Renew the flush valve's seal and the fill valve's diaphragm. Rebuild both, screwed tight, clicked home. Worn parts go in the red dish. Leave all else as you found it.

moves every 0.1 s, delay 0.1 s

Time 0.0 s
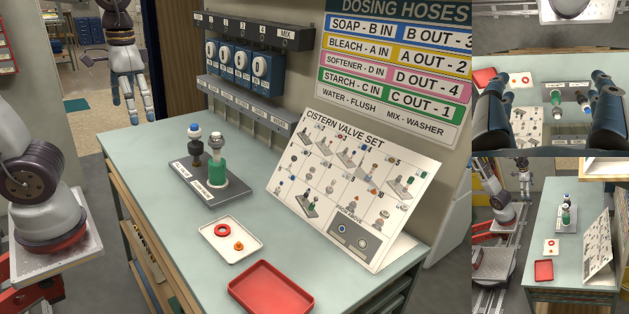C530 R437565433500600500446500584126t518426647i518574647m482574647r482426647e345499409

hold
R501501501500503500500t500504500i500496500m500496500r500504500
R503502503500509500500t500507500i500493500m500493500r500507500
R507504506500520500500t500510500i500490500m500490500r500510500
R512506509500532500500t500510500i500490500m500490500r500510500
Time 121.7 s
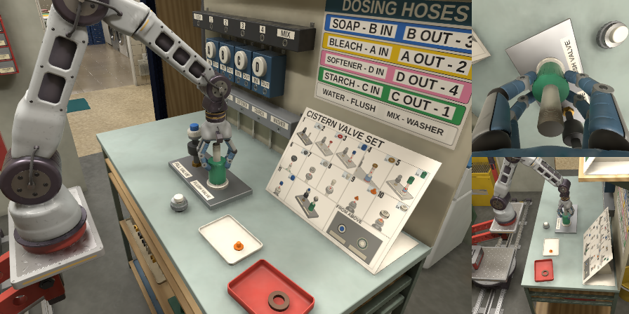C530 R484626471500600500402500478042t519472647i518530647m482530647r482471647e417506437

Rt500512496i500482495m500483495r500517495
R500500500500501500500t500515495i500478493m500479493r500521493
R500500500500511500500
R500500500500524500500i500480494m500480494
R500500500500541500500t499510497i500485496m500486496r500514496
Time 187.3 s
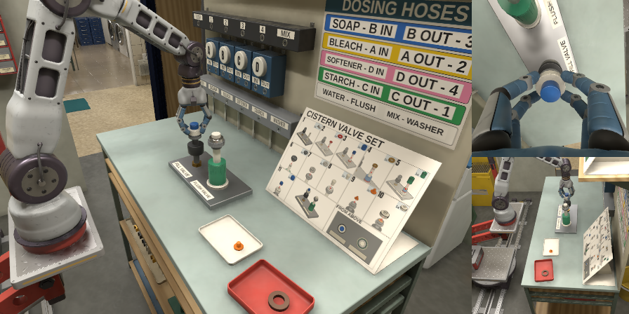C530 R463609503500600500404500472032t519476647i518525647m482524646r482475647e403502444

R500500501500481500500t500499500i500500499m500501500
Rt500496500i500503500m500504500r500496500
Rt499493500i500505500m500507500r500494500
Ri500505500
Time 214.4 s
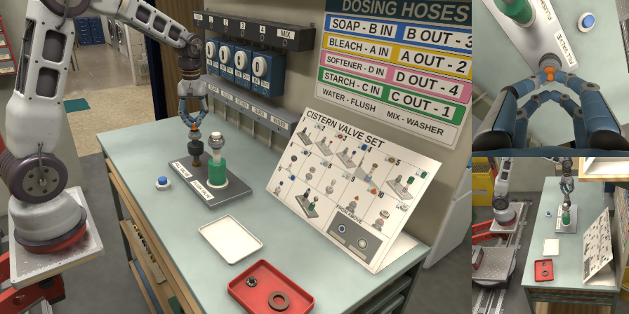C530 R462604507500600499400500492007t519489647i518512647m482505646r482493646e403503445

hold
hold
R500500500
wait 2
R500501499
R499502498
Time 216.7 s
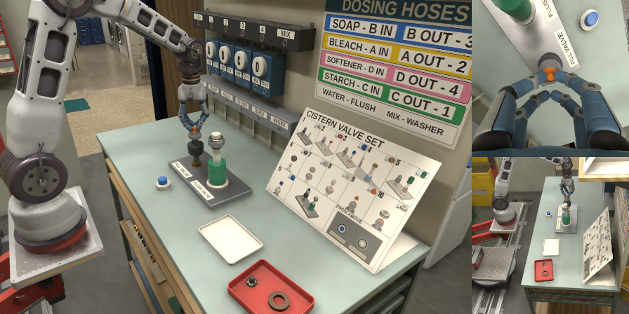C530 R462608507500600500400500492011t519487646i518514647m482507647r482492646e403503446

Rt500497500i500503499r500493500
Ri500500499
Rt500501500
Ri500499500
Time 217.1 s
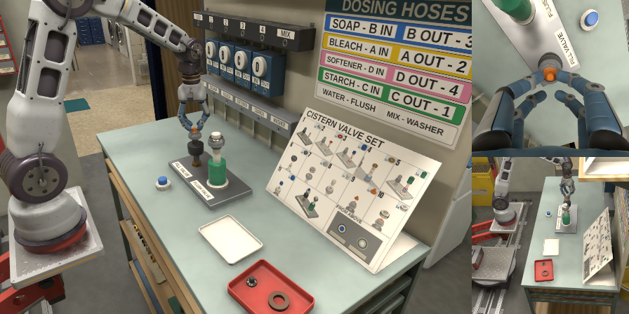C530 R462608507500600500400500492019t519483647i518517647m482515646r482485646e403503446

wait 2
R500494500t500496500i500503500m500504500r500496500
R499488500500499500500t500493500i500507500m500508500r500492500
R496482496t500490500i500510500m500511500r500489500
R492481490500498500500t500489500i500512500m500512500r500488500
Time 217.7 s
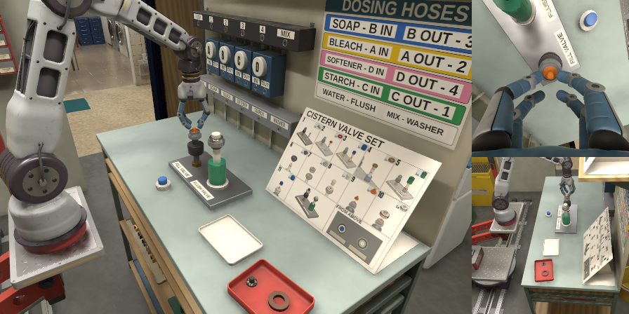C530 R462605507500600500400500492022t519480647i518519646m482519647r482481646e403503445

R483487477500497501500t500490500i500511500m500511500r500489500
R475499467500495501500
R468513460500495500500
R466523458499494500500
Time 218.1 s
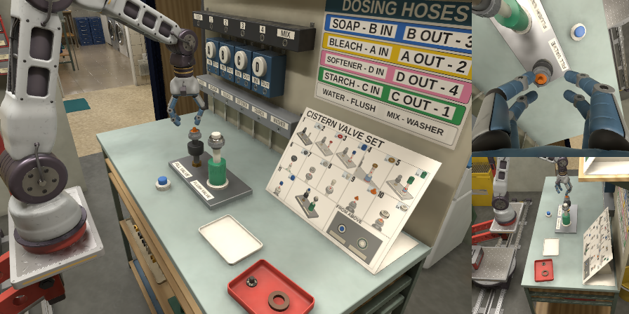C530 R456601499500600500401500487047t519468647i518531647m482532647r482468646e396499437

R468533459499494500500
R472540463500494500500
R476547469500494500500
R480550475500494501500
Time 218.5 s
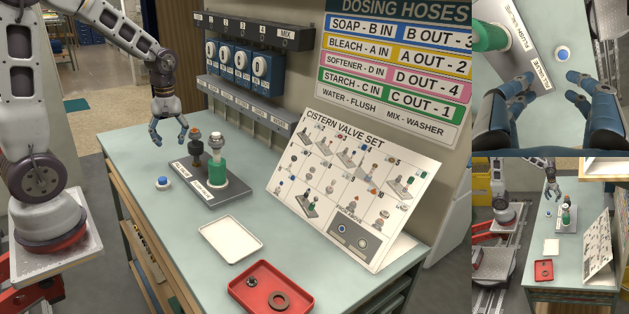C530 R444613483500600500402500479049t519467647i518533647m482533647r482467646e388496429

R487548483499495501500
R492541490500496500500
R497530496500497500500
R498519498
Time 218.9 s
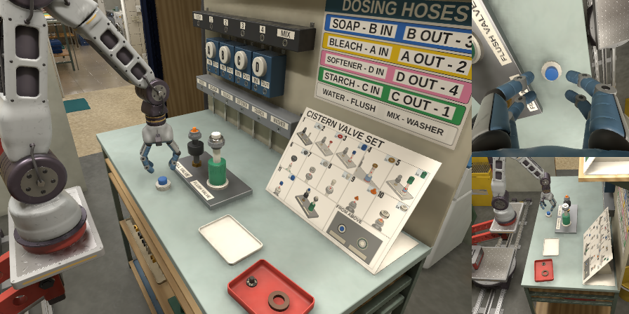C530 R438632475500600500404500472049t519467647i518533647m482533647r482467646e393498433

R500509500
hold
hold
hold
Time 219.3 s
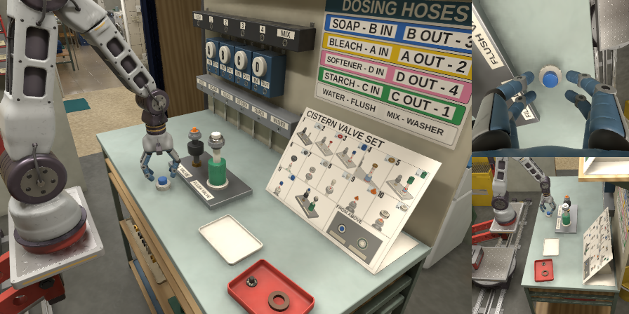C530 R438637475500600500404500471049t519467647i518533647m482533647r482467646e396499436

R500500500
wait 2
R500504500
R500509499
R500517499
R500522499t500502500i500498500m500498500r500501500
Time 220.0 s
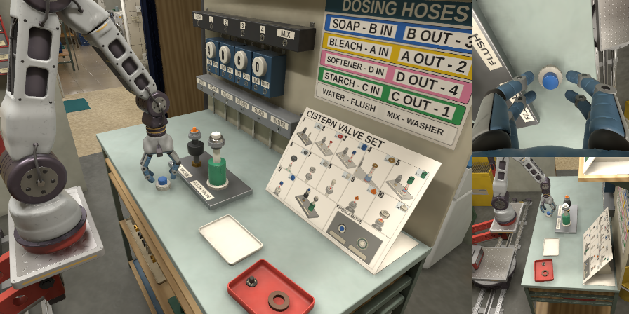C530 R438640474500600500404500471049t519467647i518533647m482533647r482467646e398499437

R500520500t500505500i500495500m500495500r500505500
R500514500t500505500
Rt500505500i500495500m500495500r500505500
Rt500505500i500495500m500495500r500505500
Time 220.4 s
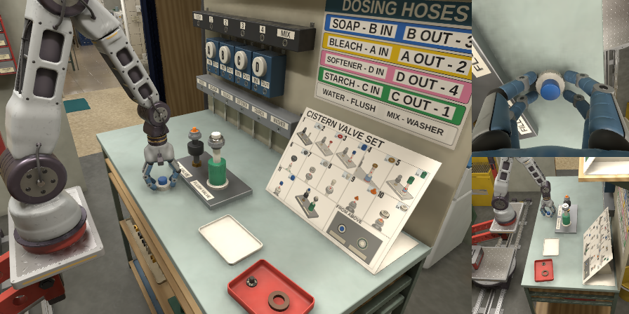C530 R438647474499600500404499471041t519472647i518529647m482529647r482471646e403502442

R500500500t500505500i500495500m500495500r500505500
Rt500505500i500495500m500495500r500505500
Rt500501500i500495500m500499500r500505500
Ri500501500r500505500
Rt500505498i500494498m500494498r500505498
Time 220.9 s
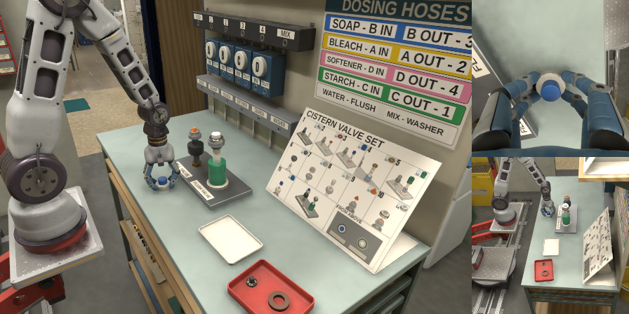C530 R438647474500600500404500471033t519476647i518525647m482526647r482476647e404502442

Rt500513496i500485495m500483495r500514495
Rt500517494i500477491m500476491r500520492
Rt500513496i500481494m500481494r500516495
Ri500483494
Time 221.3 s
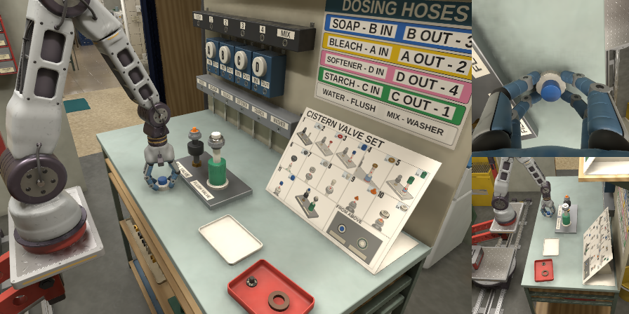C530 R438647474500600500404500471030t519477646i518523646m482524646r482478646e404502442

R500497500i500483495
R500492500
R501483500500499500500
R502472501500497500500
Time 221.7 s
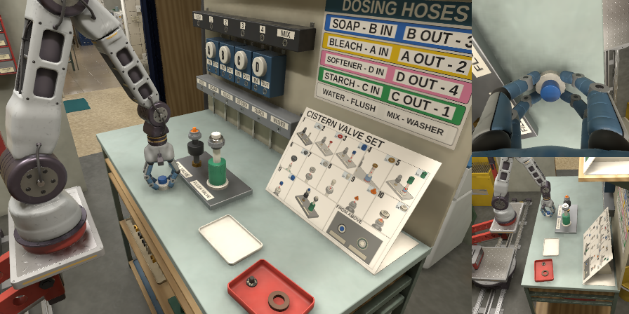C530 R438646474500600500404500471029t519477646i518523646m482524646r482478646e403502442

R505460505500496500500
R508451510500495500500
R513448515500495500500t499514495i500482494m500481494r500517494
R518448520500495500500t499515495i500480493m500479493r500520493
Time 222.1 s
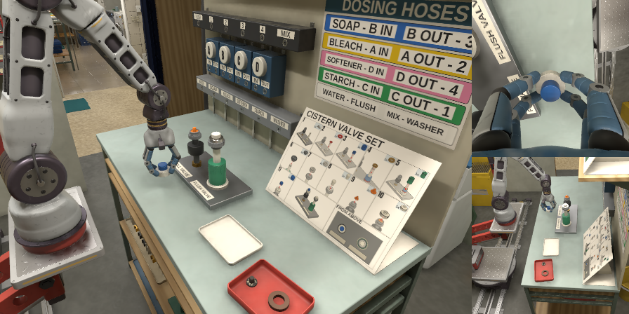C530 R439631476500600500406500466029t519477646i518523646m482524646r482478646e393498433

R524451526500495500500t499517494i500477492m500477492r500522492
R527455530499494500500t499518493i500476491m500475491r500523491
R530461533499494500500
R532468536500494500500
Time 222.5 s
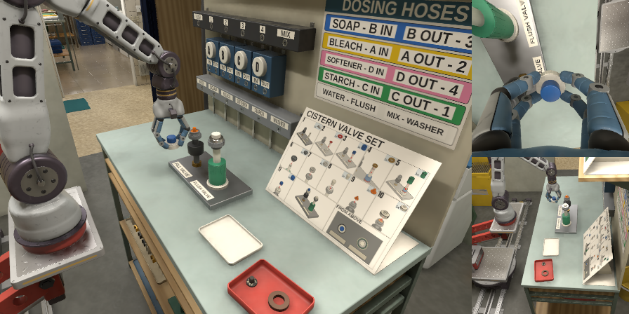C530 R448611486500600500409500459028t519478646i518522646m482523646r482478646e390497431

R531477535500495500500
R528489531500496500500
R520500522500497500500
R512508512501498500500
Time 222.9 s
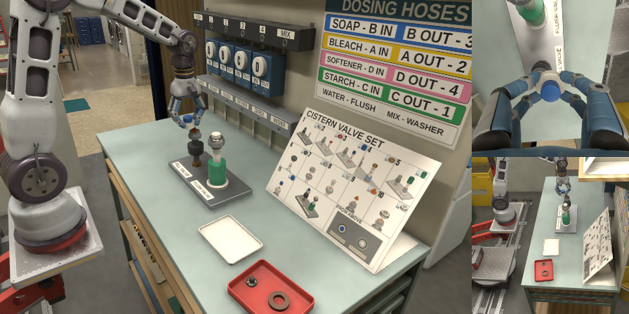C530 R460601499500600499412499453028t519478646i518522646m482523646r482478646e398500439

R504508505
R502505501
hold
hold
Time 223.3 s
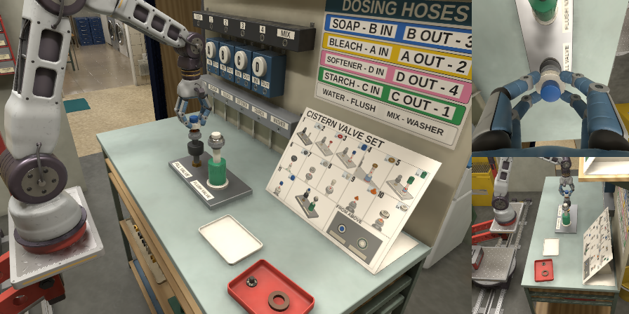C530 R463603503500600500413500451028t519478646i518522646m482523646r482478646e402502442

hold
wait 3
R499501500
R499502500
R499504500
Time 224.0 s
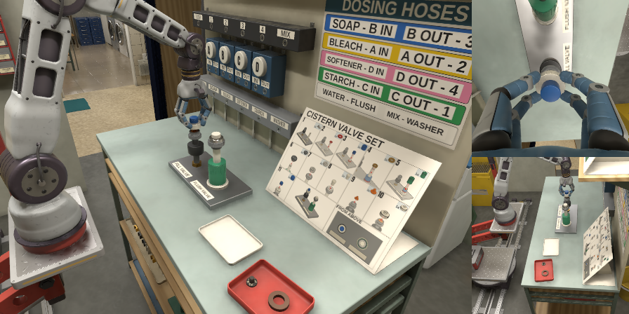C530 R463604503500600500413500451028t519478646i518522646m482523646r482478646e402502442

R500505500
R500505500
R500505500
R500505500
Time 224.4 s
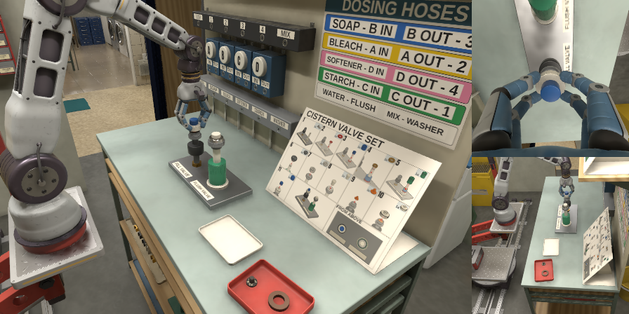C530 R463605503500600500413500451028t519478646i518522646m482523646r482478646e402502443

R500506500
R500505500
R500505500
R500505500
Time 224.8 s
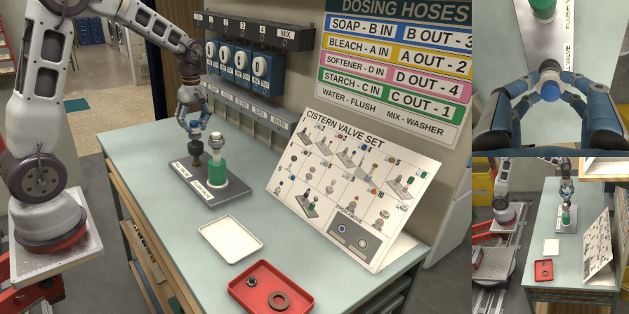C530 R463608503500600500413500451028t519478646i518522646m482523646r482478646e403502443

R500506500
R500504500
R500500500
hold
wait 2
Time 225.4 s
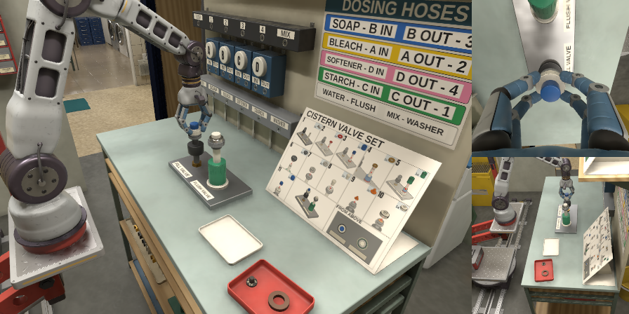C530 R463609503500600500413500451028t519478646i518522646m482523646r482478646e403502444

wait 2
R500500500500502500500
R499500500500513500500t499516495i501478492m501477492r501522492
R499500500500527500500i501479492m501478492r501521492
R499500500500544500500t499515495i501480493m501479493r501520493
R499500500500556500500i501480493m501480493r501520493
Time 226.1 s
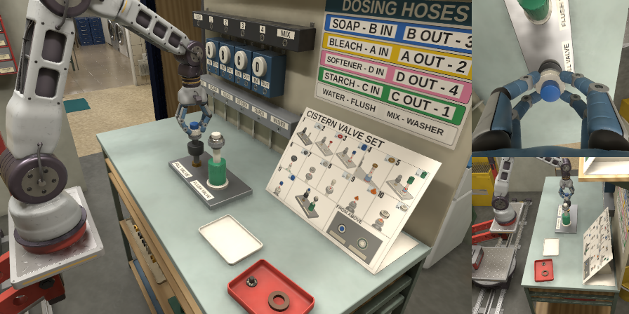C530 R463609503500600500406500467028t519478646i518522646m482523646r482478646e403502444

R499500500500562500500t499515495i501481493m501480493r501520493
R499500501500564500500i501481493m501480493r501519493
R499500501500564500500i501481493m501481493r501519493
R499500501500564500500i501482494m501481494r501519493
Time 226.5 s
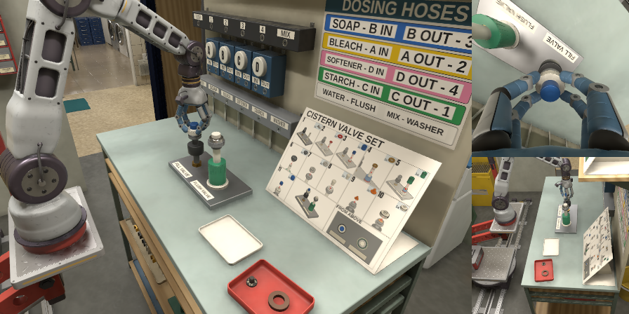C530 R463609503500600500411500546028t519477647i518522646m482523646r482478646e403502444

R499500501500564500500i501482494m501481494r501519493
R499500501500564500500i501482494m501481494r501519493
R499500501500563499500t499514495i501482494m501481494r501519493
R499500501500563499500i501482494m501481494r501519493
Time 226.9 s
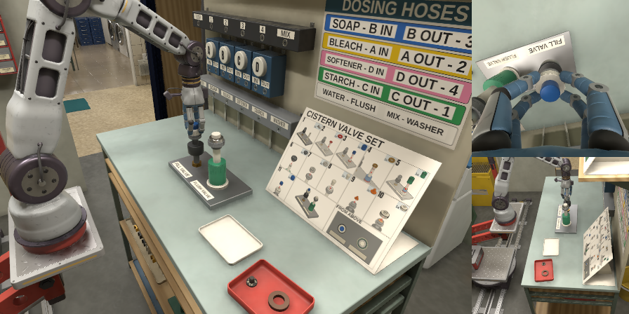C530 R463609503500600500479500598028t519477647i518522646m482523646r482478646e403502444

R499500501501564500500i501482494m501481494r501519493
R499500502501564500500i501482494m501481494r501519493
R499500502500564500500i501482494m502481494r501519493
R499500502500563500500i502482493m502481493r502519493
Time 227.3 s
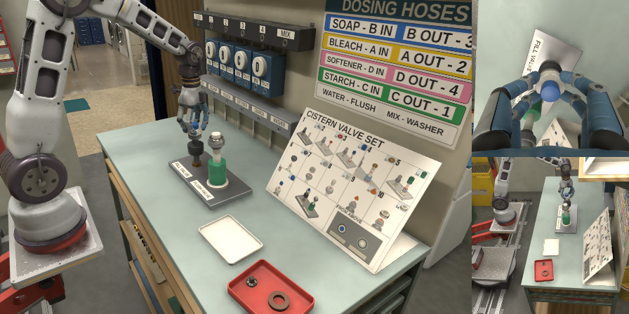C530 R463609503500600500562500578028t519477646i518522646m482523646r482478646e403502444

R500500502500564500500t499514495i502482493m502480493r502519493
R500500502500564499500i502482493m502480493r502519493
R500500502500564499500i502482494m502480493r502519493
R500500502501563499500i502482494m502480493r502519493
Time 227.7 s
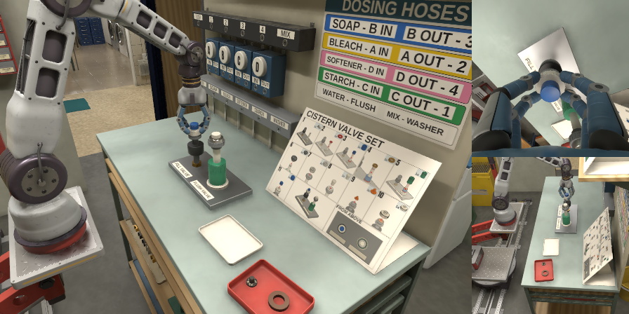C530 R463609503500600500600500502028t519478646i518522646m482524646r482478646e403503444

R500500501501563500500i502482493m502480493r502519493
R500500501500564500500i502481493m502480493r502519493
R500500501500564500500i502481493m502480493r502518493
R500500501500564500500t499510497i501486496m501485496r501514496
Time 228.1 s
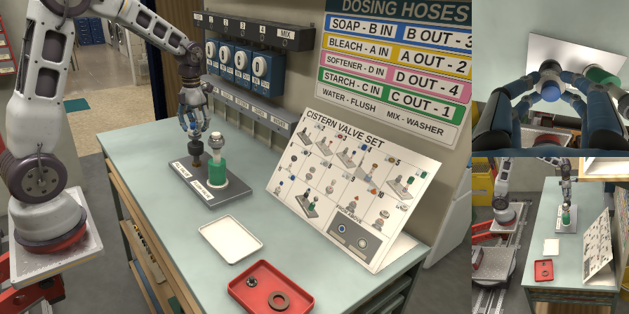C530 R463609503500600500565500424028t519478646i518522646m482524646r482478646e403502444

R500500501500564500500t500503499i500495499m500495499r500505499
R500500501500562500500t500499500i500500501m500500501r500499500
R500500500500552499500i500500499m500501500
R500500500500538499500t500499500i500500499r500499500
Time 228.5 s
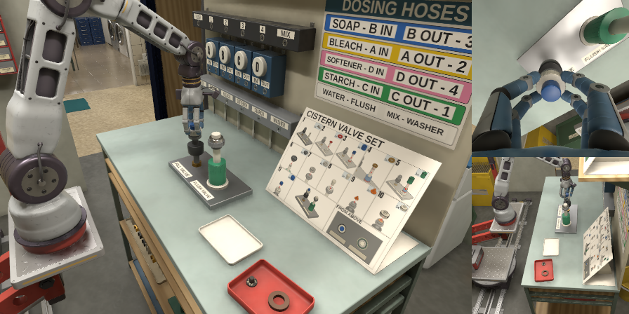C530 R463609503500600500484500401031t519477646i518524647m482525647r482478646e403503444

R500501500500510500500t500499500i500500499m500500499r500499500
R500500500500482500500t500497500i500502500m500502500r500497500
R500500500500457500500t500493500i500506500m500506499r500493500
R499500501500444500500i500507500m500506500r500493500
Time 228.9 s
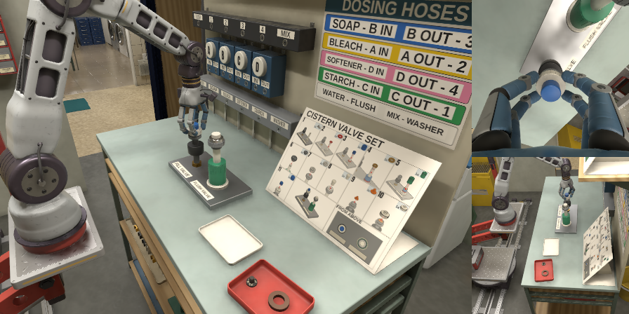C530 R463609503500600500464500407035t519475647i518526646m482526647r482475646e403503444

R499500501500438501500m500504500r500495500
R499500500500436501500i500502500m500501500
R500500500500436500500
R500500500500437500500
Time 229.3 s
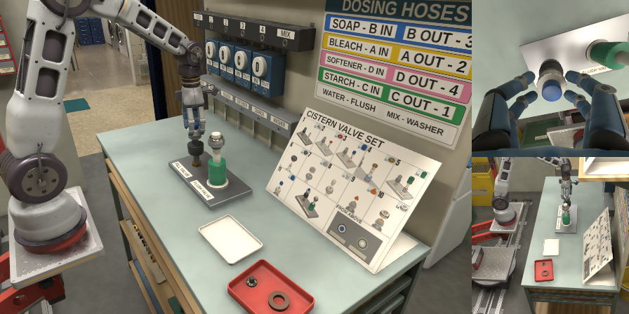C530 R463609503500600500544500410047t519469647i518532646m482531647r482469646e403503444

R500500500500437500500
R501500500500436500500
R500500500500436500500
R500500500500437501500
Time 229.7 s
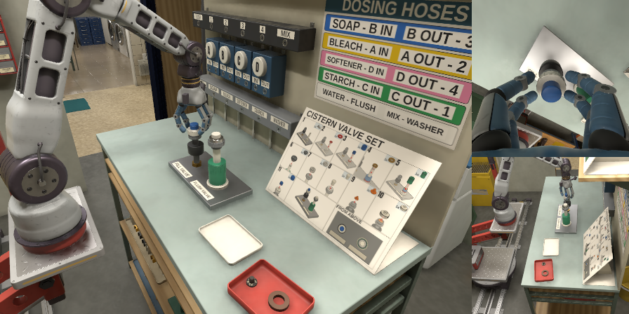C530 R463609503500600500597500477047t519469647i518532646m482531646r482469646e403502444

R500500500500437501500
R500500500500436500500
R500500500500436500500
R500500500500437500500
